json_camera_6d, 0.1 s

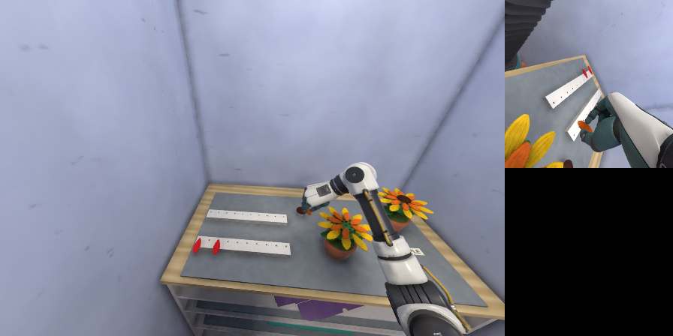R 217 159 641, -6 61 79, -99 7 -13, 4, tips 15 34 124, 16 61 125, 6 44 66, -10 41 59, -22 40 54. Base. Head -10 31. Camera 678, 0 -85 -53
{"arm": {"position": [0.217, 0.159, 0.641], "rotation": [0.141, 0.788, -0.599, -0.988, 0.075, -0.134], "gripper": 0.004, "thumb": [0.015, 0.034, 0.124], "index": [0.016, 0.061, 0.125], "middle": [0.006, 0.044, 0.066], "ring": [-0.010, 0.041, 0.059], "little": [-0.022, 0.040, 0.054]}, "base": [0.000, 0.000, 0.000], "head": [-0.172, 0.540]}

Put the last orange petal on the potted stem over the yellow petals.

{"arm": {"position": [0.281, 0.164, 0.606], "rotation": [0.203, 0.740, -0.642, -0.977, 0.106, -0.187], "gripper": 0.000, "thumb": [0.016, 0.038, 0.123], "index": [0.016, 0.057, 0.123], "middle": [0.006, 0.044, 0.066], "ring": [-0.011, 0.042, 0.059], "little": [-0.021, 0.040, 0.054]}, "base": [0.000, 0.000, 0.000], "head": [-0.171, 0.540]}
